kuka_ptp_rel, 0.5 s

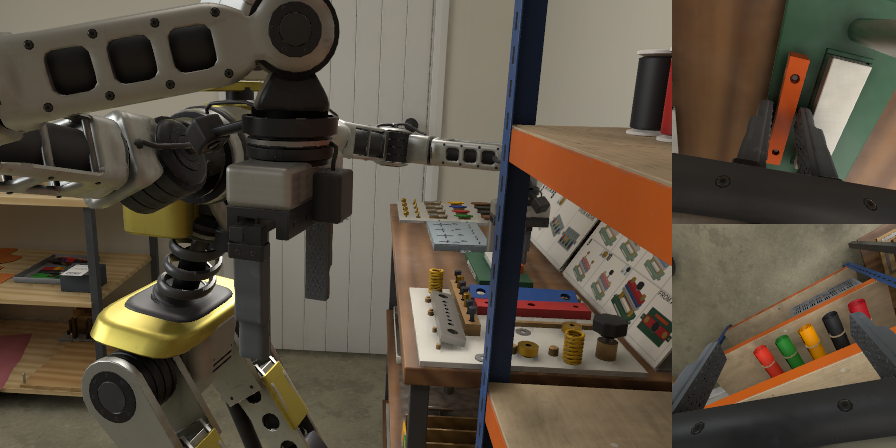R joints 27 103 -7 121 -69 102 -151, 291 -391 220, 0 0 -100, 0 100 0, 110. L joints 61 71 -62 86 -99 90 -63, 438 454 38, 0 0 -100, -97 -25 0, 21. Torso joints 343. Base. Camera 464 -788 399, -31 92 -24, 94 33 2

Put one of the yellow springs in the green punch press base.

L: PTP_REL {A1 3.12, A2 0.35, A3 1.48, A4 0.68, A5 0.81, A6 4.60, A7 -0.62}
L: GRIP(20.9)
